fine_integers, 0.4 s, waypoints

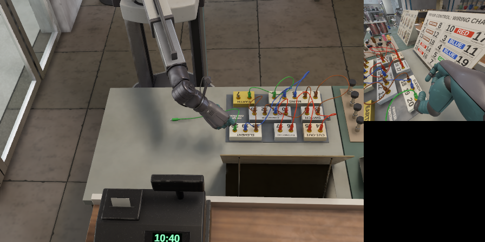R 662 404 129, -48 36 -80, 71 70 -11, 12, tips 17 26 104, 18 70 105, 6 36 87, -9 31 78, -18 32 70. Base. Camera 1809 494 1484, -63 -15 -76, -13 99 -9
66185,40400,12909,-10136,-22965,-1883,1215,1740,2556,10399,1769,6955,10522,629,3586,8666,-876,3107,7798,-1838,3232,6970,0,0,0

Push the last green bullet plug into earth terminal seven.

65093,37259,17241,-12454,-24359,83,1184,1734,2550,10398,1766,6949,10518,613,3584,8659,-890,3110,7748,-1823,3241,7019,-4,-8,-2
